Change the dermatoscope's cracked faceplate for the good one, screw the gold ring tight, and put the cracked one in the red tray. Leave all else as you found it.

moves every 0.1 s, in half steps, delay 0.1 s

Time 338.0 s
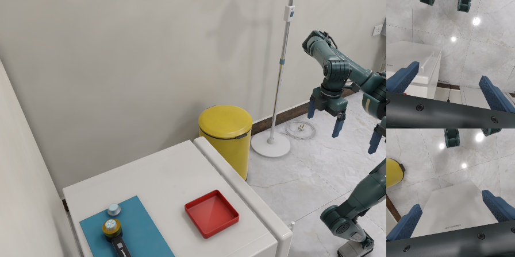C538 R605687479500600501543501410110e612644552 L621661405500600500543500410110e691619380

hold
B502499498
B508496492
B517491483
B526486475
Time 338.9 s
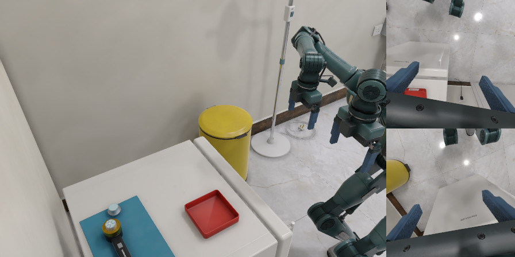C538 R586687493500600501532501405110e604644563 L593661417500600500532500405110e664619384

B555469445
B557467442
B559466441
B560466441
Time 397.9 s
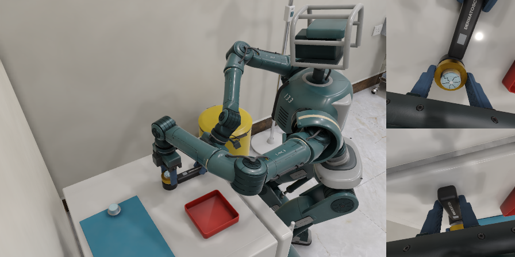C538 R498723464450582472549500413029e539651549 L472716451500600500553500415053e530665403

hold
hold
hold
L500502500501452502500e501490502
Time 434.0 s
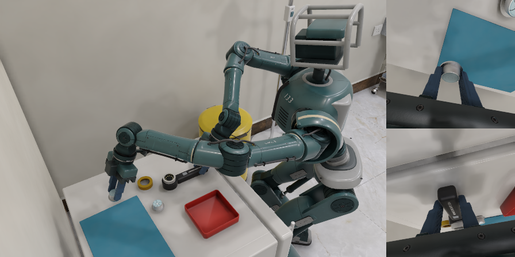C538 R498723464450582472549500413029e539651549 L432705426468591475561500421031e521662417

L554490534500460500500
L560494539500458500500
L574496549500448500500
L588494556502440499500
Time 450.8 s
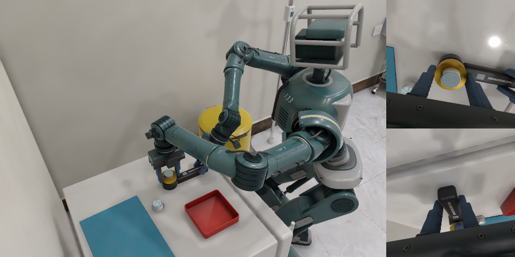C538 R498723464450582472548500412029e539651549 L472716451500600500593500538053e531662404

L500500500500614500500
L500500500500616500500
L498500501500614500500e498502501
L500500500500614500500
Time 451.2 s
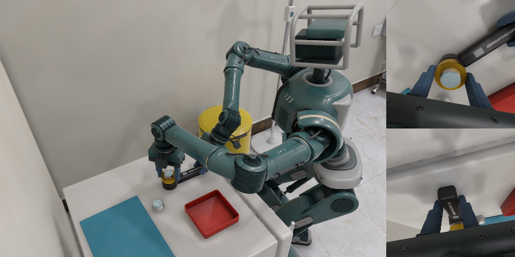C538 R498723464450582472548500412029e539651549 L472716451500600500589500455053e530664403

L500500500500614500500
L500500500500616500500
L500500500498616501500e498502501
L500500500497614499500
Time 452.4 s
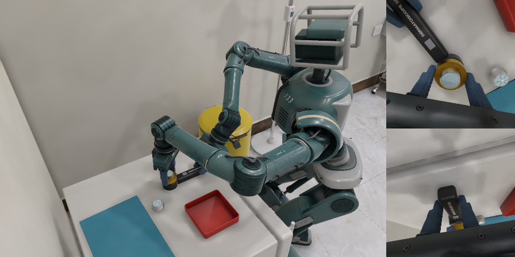C538 R498723464450582472549500413029e539651549 L472716451500600500469500405053e530666403

L500500500500406500500e501490502
L500500500498390501500
L498500501498390501500
L500500500500388500500
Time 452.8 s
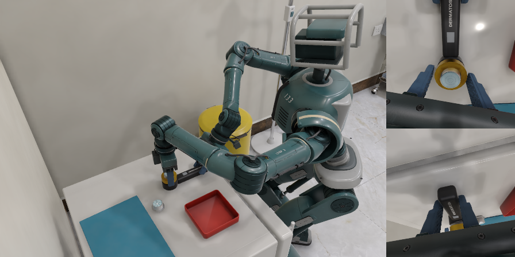C538 R498723464450582472549500413029e539651549 L472716451500600500537500407062e530664403

L500500500501388502500e503490501
L500500500501388502500
L500498500500388500500
L500500500500388500500
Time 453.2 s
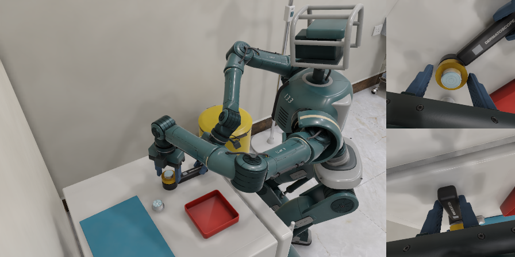C538 R498723464450582472549500413029e539651549 L472716452500600500594500465062e530663404

L500500500500388500500e503490501
L500500500501388502500
L500500500501388502500
L500502500500388500500
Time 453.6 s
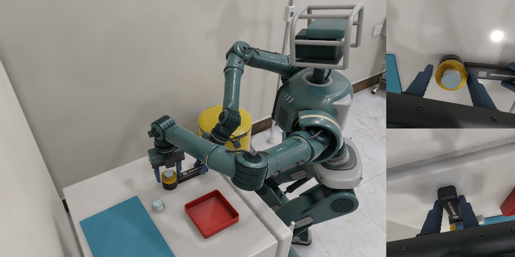C538 R498723464450582472549500413029e539651549 L472716451500600500589500546062e531662404

L500500500500390500500e501488504
L500500500500388500500
L500498500501388502500
L500500500500388500500
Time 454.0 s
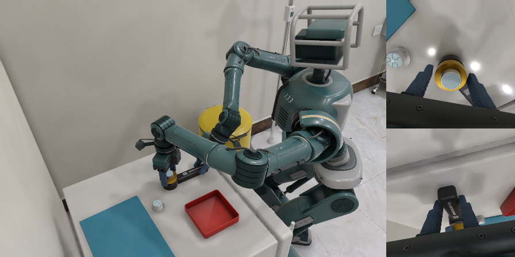C538 R498723464450582472549500413029e539651549 L472716451500600500525500597062e531660404

L500500500500388500500e502488503
L500500500500388500500
L500500500500388500500
L500500500500388500500
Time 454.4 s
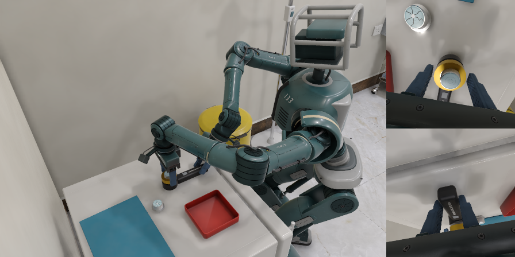C538 R498723464450582472549500413029e539651549 L472716451500600500445500583062e531658405

L500500500500390500500
L500500500500388500500e502486503
L500500500500388500500
L501498502500388500500
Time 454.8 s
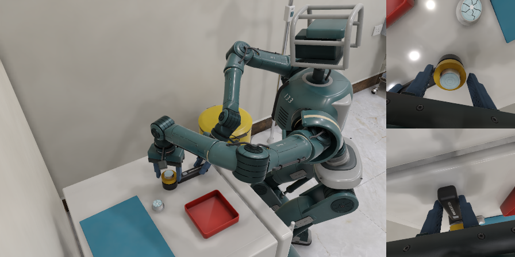C538 R498723464450582472549500413029e539651549 L471716451500600500401500515062e531656405

L501500502500396500480
L500500500500434500500
hold
hold
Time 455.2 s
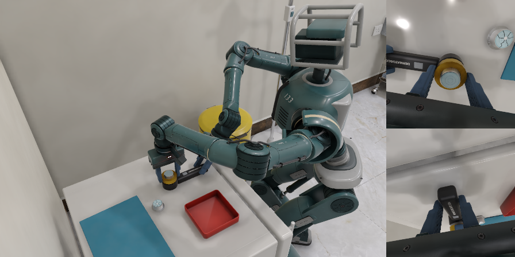C538 R498723464450582472549500413029e539651549 L472716452500600500410500456053e532655406

hold
hold
L500500500498546501500e501496502
L500500500500594500500
L499500498500614500500
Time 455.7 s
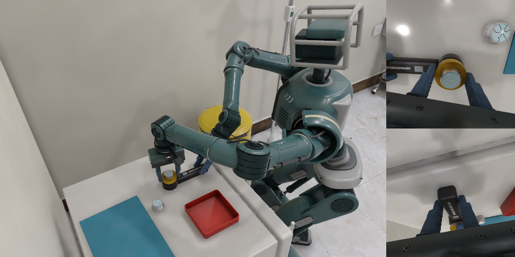C538 R498723464450582472549500413029e539651549 L472716452500600500403500478053e532655406

L499500498500614500500
L499500498500614500500
L500500500500616500500e499506498
L499500498500614500500
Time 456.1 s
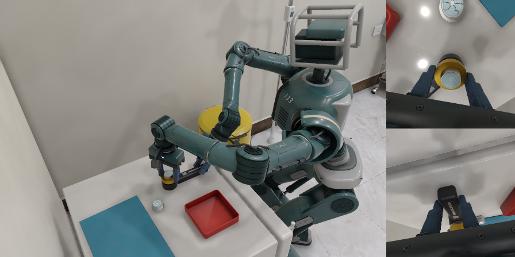C538 R498723464450582472549500413029e539651549 L472716451500600500419500559053e531657405

L499500498500612500500
L499500498500614500500
L497500499500614500500
L497500499498614501500e497502502
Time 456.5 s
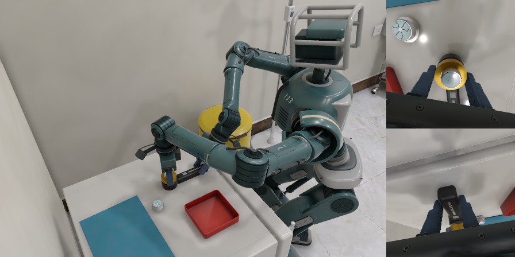C538 R498723464450582472548500413029e539651549 L472716451500600500492500600053e531659404

L497500499498614501500
L500500500500612500500
L500500500500614500500
L500500500500614500500
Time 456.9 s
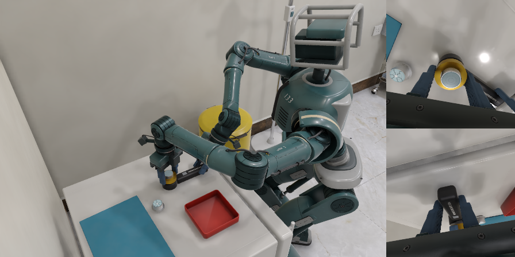C538 R498723464450582472548500412029e539651549 L472716451500600500569500573053e531661404

L500500500500614500500e500500500
L499500498500614500500
L500500500500614500500
L498500501500614500500
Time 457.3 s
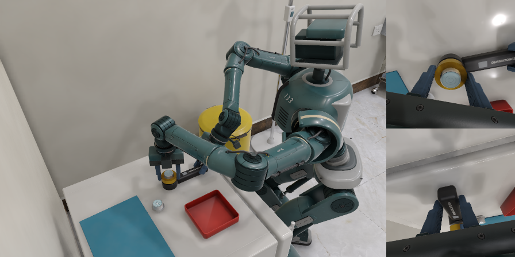C538 R498723464450582472548500412029e539651549 L472716451500600500600500496053e531662404

L500500500500614500500
L500500500500614500500
L500500500500614500500e498500501
L500500500499614498500
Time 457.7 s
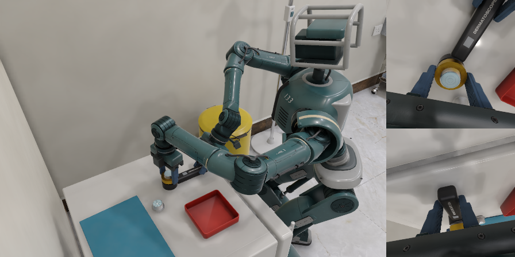C538 R498723464450582472548500412029e539651549 L472716451500600500563500422053e530664403

L500500500497616499500
L500500500500614500500
L500500500500606500500
L499500498498566501500
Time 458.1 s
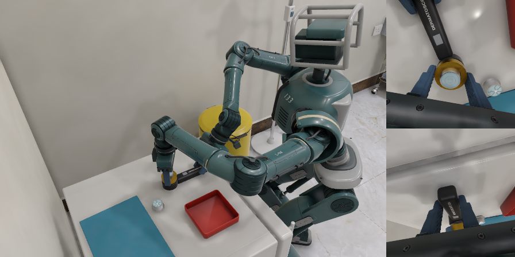C538 R498723464450582472549500413029e539651549 L472716452500600501483501401053e530665403

hold
L500500500499504498500
hold
L500500500498500501500
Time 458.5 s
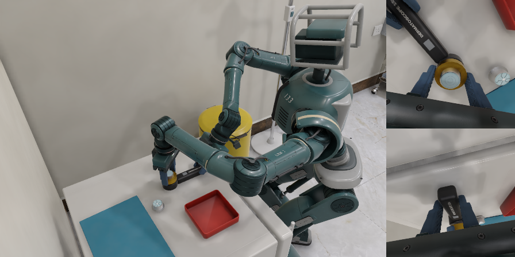C538 R498723464450582472549500413029e539651549 L472716451501600500464501407053e530666403

hold
hold
L500500500500490500510
L500500500500474500509e501492502
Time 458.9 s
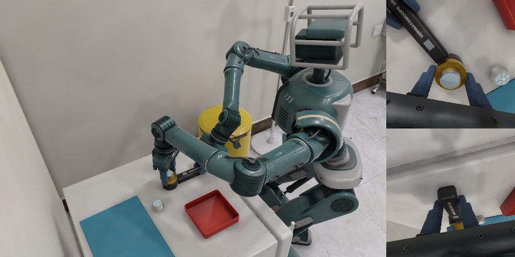C538 R498723464450582472549500413029e539651549 L472716452500600500465500406053e530666403

L500500500498440501500
L500500500498408501500
L500500500500392500500
L500500500500388500500e501490502
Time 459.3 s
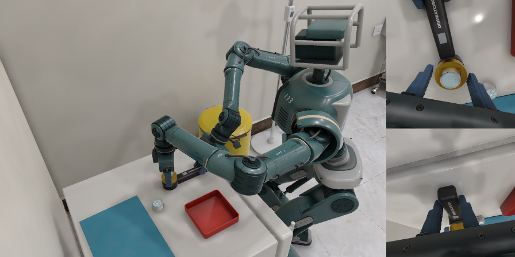C538 R498723464450582472549500413029e539651549 L472716451500600500515500401062e530665403

L500500500500386500500
L500500500501386502500
L500500500501388502500
L500500500501390502500e501490502
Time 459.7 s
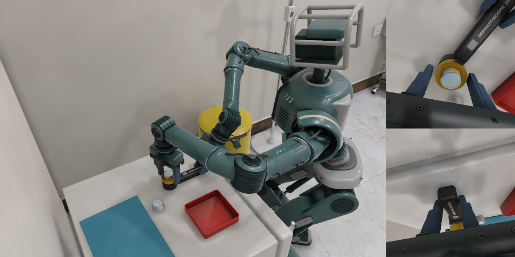C538 R498723464450582472549500413029e539651549 L472716451500600500584500446062e530664404

L500500500500388500500
L500500500500388500500
L500500500500388500500
L500500500501388502500e503490501
